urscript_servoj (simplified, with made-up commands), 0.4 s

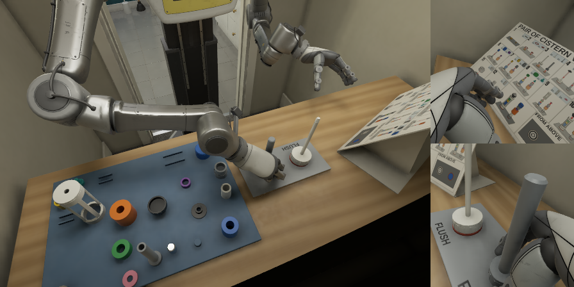R joints 49 36 -76 103 44 -38 52, 557 43 33, -25 31 -92, 78 63 0, 43, tips 14 21 134, 26 81 135, 7 80 135, -11 43 71. L joints -32 18 -20 132 -54 -60 141, 399 361 133, 89 -6 -46, -7 -100 0, 104, tips 9 10 133, 25 -112 135, 6 -113 135, -11 -113 131. Torso joints 785. Base. Camera 845 -191 600, -59 18 -79, 33 94 -3
right: servoj([0.8511, 0.6198, -1.3309, 1.7948, 0.7691, -0.6667, 0.9121])
right: rq_move(148)
right: set_thumb([0.014, 0.021, 0.134])
right: set_index([0.026, 0.081, 0.135])
right: set_middle([0.007, 0.080, 0.135])
right: set_ring([-0.011, 0.043, 0.071])
left: servoj([-0.5576, 0.3100, -0.3465, 2.3080, -0.9467, -1.0473, 2.4652])
left: rq_move(0)
left: set_thumb([0.009, 0.010, 0.133])
left: set_index([0.025, -0.112, 0.135])
left: set_middle([0.006, -0.113, 0.135])
left: set_ring([-0.011, -0.113, 0.131])
set_torso([0.785])
set_base([0.000, 0.000, 0.0000])

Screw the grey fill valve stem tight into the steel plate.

right: servoj([1.1162, 0.5743, -1.4335, 1.5543, 1.7434, -0.6601, -0.1368])
right: rq_move(147)
right: set_thumb([0.013, 0.020, 0.134])
right: set_index([0.025, 0.081, 0.135])
right: set_middle([0.007, 0.081, 0.135])
right: set_ring([-0.011, 0.044, 0.071])
left: servoj([-0.5589, 0.3103, -0.3467, 2.3099, -0.9464, -1.0475, 2.4646])
left: set_middle([0.007, -0.113, 0.135])
set_base([0.000, 0.000, -0.0001])
